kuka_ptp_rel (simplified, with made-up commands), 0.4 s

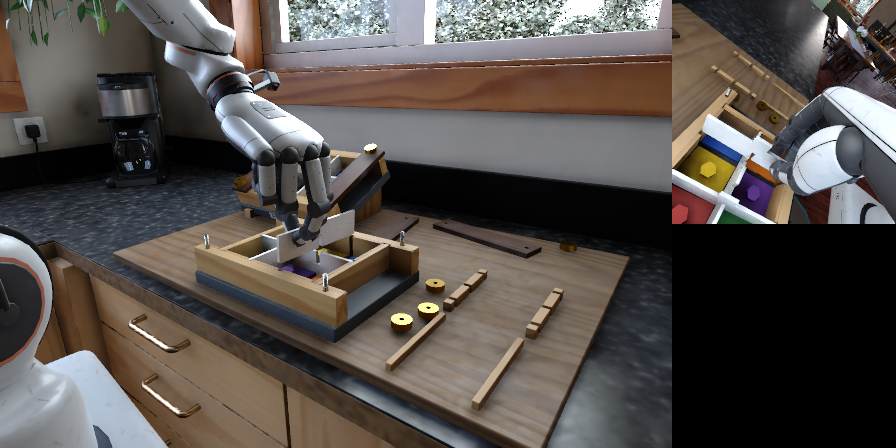R joints -32 -1 121 -66 98 98, 447 73 123, 1 -6 -100, 11 -99 6, 0, tips 22 56 176, 34 77 178, 9 77 178, -14 61 80, -31 59 72. Torso joints 520. Base. Camera 76 -392 334, 65 68 -33, 72 -70 -3

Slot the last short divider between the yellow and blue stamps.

PTP_REL {A1 -0.75, A2 -0.12, A3 0.84, A4 -0.62, A5 -0.64, A6 1.56}
